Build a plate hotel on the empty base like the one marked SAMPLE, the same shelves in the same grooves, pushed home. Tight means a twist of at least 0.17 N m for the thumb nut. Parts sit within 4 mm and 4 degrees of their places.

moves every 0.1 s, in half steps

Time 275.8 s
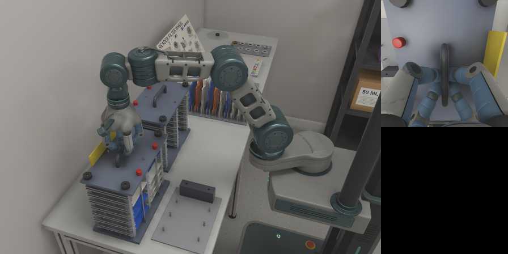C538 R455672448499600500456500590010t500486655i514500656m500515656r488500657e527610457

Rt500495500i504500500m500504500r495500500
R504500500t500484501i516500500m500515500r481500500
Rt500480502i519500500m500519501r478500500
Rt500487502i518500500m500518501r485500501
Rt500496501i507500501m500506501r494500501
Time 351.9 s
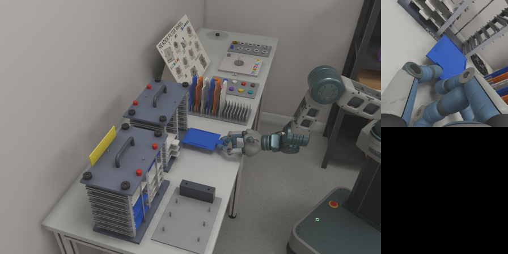C538 R536727518409528530531500595022t500481659i492500642m500523656r523500599e608640488

hold
R500498500499498498500
R499494503499494498500
R498492505498494496500
R500494504498494496500
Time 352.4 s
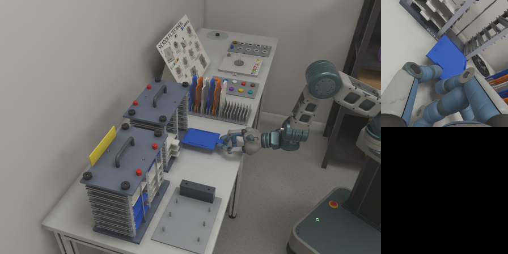C538 R536726519408529527529500596022t500481659i492500642m500523656r523500599e606638491

R500496500
R500498500
hold
hold
R493500503
R485500505
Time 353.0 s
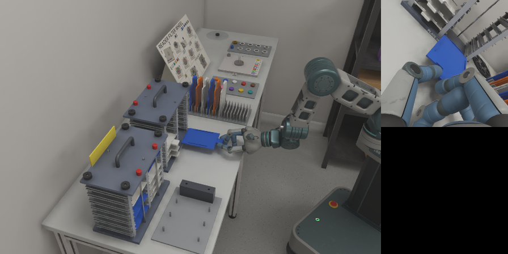C538 R535726519408530526527500596022t500481659i492500642m500523656r523500599e605636493

R481500506
R483498505
R490498502501498502500
hold
hold
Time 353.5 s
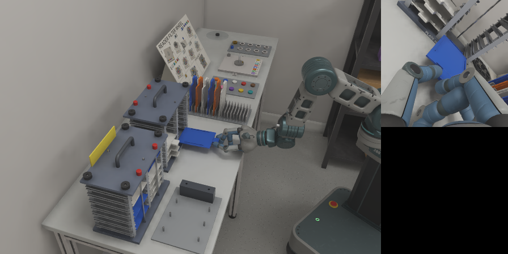C538 R532725520408530525527500596022t500481659i492500642m500523656r523500599e604637495

R500500500500500500500
hold
hold
hold
R488504503
R473510508502502499500
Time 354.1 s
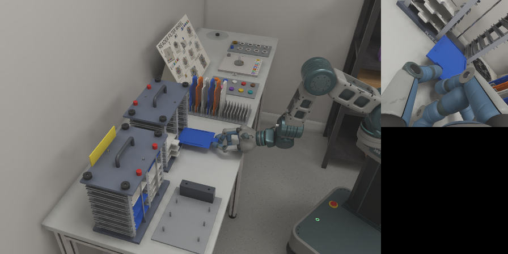C538 R531726521408530525527500596022t500481659i492500642m500523656r523500599e604637495

R450508515
R431502522500500500500
R414500529
R406500530
R418498523
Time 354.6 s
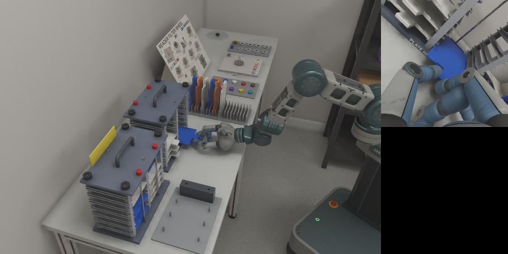C538 R510727528408530527528500596022t500481659i492500642m500523656r523500599e599642501

R440498518
R457498512
R469498509
R483500505
hold
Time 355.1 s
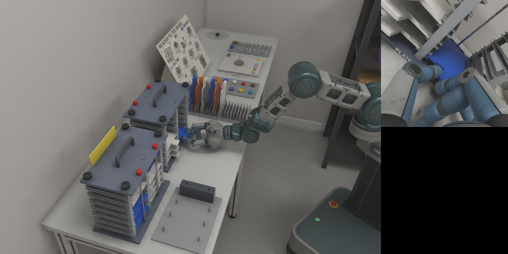C538 R501727530408530526527500596022t500481659i492500642m500523656r523500599e597646505

Ri504500505
Ri505500506
Rt500497498i495500493m500503499
Rt500490498i493500492m500508500
Rt500490498i493500492m500507499
Rt500491497m500508500
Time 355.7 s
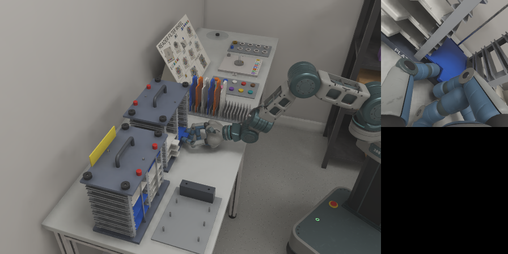C538 R501727531408530526527500596035t500474657i489500637m500528656r523500598e597646505

Rt500490500m500501501
Rt500494501
Rt500498502m500497502
Rm500498501
hold
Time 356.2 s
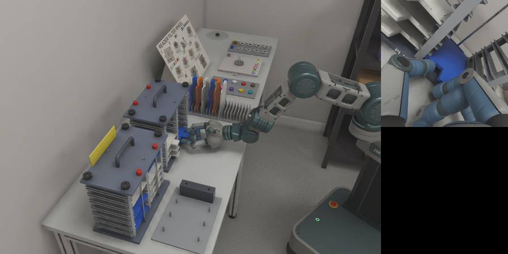C538 R501727531408530526527500596044t500466658i488500636m500529657r523500598e597646505

Rt500501500
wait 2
R525498493505498498500
R550494489514496492500
R551476502532488479500
R536460523553480466500
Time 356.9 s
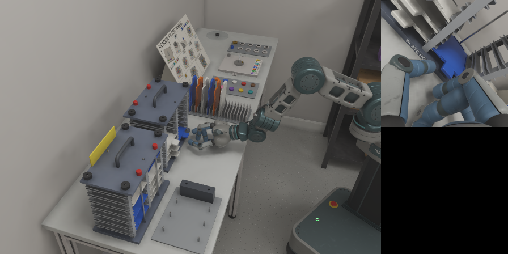C538 R507726529409532526524491597042t500467658i488500636m500528657r523500598e599639504

R527448543565474458500
R522440545566470456500
R519434548565468454500e549422546
R518432556565466454500
R521432563561464454500
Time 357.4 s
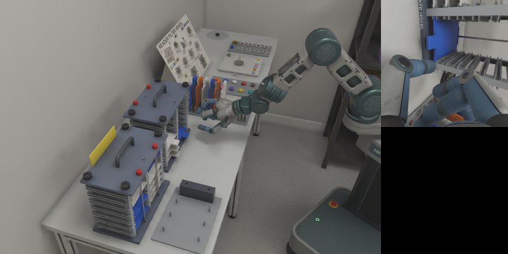C538 R514712539419551528487437576042t500467658i488500636m500528657r523500598e610619514

R525432561557460455500
R529430566555458456500
R532430573553456457500
R536430576550454459500
R539434579545452458500
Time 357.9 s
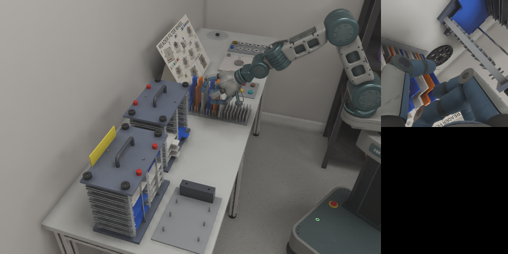C538 R523692559433568530434427518042t500467658i488500636m500528657r523500598e625608525

R538442577543446459500
R538454571541442460500
R538468562540438463500
R538482556539432463500
R534496548537428464500
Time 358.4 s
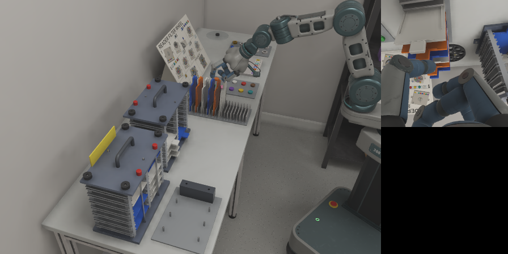C538 R534682576445580524421459454042t500467658i488500636m500528657r523500598e634605536

R531508541535424465500
R528516534531422467500
R525524528528424468500
R517532519521444478500
R508536509514466487500
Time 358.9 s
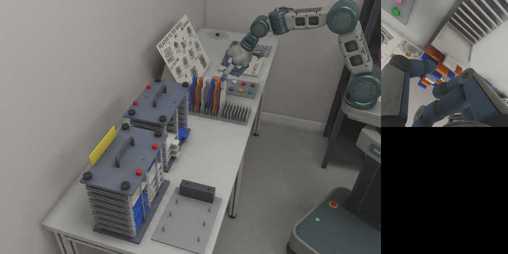C538 R542687584457589514462496408042t500467658i488500636m500528657r523500598e633608546

R503524501507484495500
R501508502
hold
R500500500
R500502500
